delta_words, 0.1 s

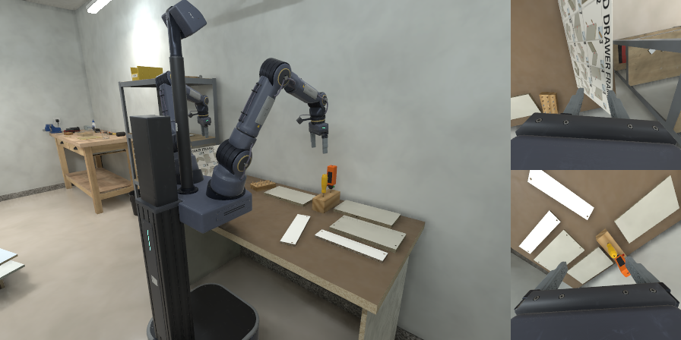R 302 240 1216, 12 99 7, -23 -5 97, 110. L -333 241 1697, 1 99 13, -53 -11 84, 45. Base. Camera 597, 0 27 96, 100 1 0

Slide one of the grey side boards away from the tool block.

R left 1 up 1 L left 1 B501498499
